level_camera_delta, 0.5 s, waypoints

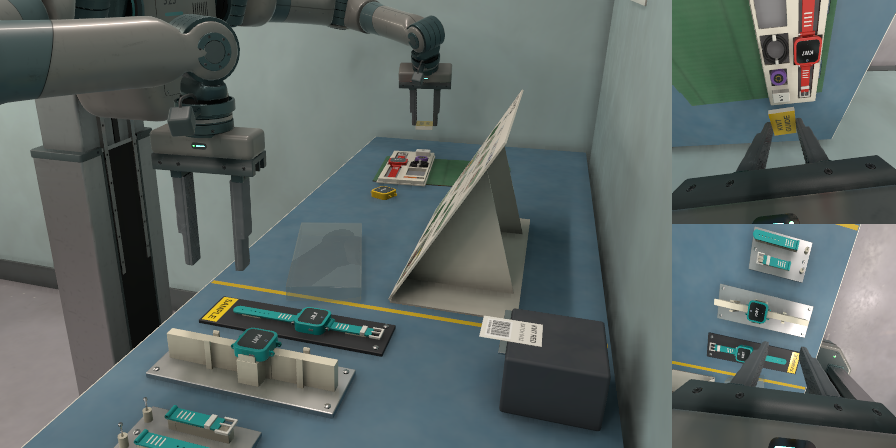R -155 335 720, -1 100 0, -97 -1 24, 57. L 235 361 1629, 10 88 46, -98 1 19, 43. Base. Camera 472, 0 38 93, 100 1 0

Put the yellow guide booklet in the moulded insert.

R500500500500500500500 L465531351500505501495 B500500500
